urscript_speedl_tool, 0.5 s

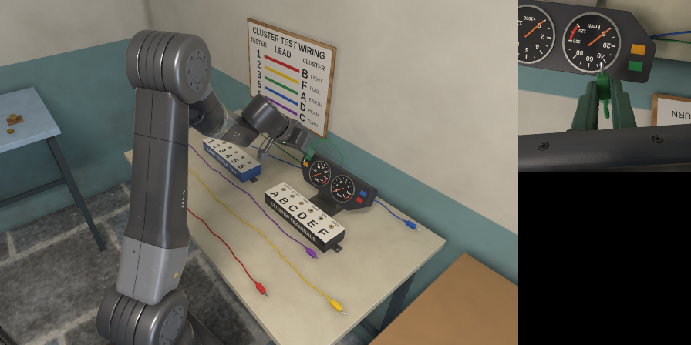R 130 589 838, 59 75 29, -64 22 73, 12. Base. Camera 761, -1 62 78, 100 2 0

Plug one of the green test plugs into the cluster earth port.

speedl(in_tool([0.119, 0.061, 0.072, 0.03, -0.27, 0.56]), a=5)
rq_move(233)
set_base([0.000, 0.000, 0.000])
